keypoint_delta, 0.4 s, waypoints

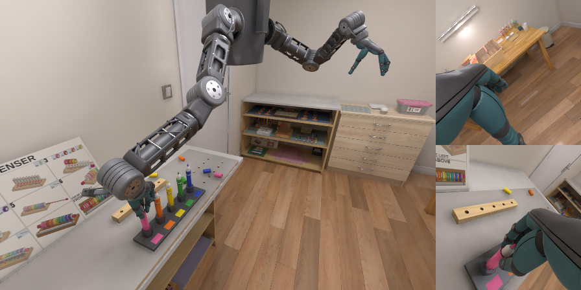R -238 447 460, 0 100 -1, -6 1 100, 12, tips 15 34 124, 24 63 125, 6 57 124, -11 43 56. L 655 93 919, 0 100 0, -81 0 58, 96, tips 15 12 123, 21 -106 124, 4 -106 125, -13 -107 122. Base. Camera 570, -1 43 90, 100 1 0

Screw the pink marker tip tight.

R501498499491501514512500488t504515495i499492497m500497499r500500500 L500500500500500501500501501 B500500500
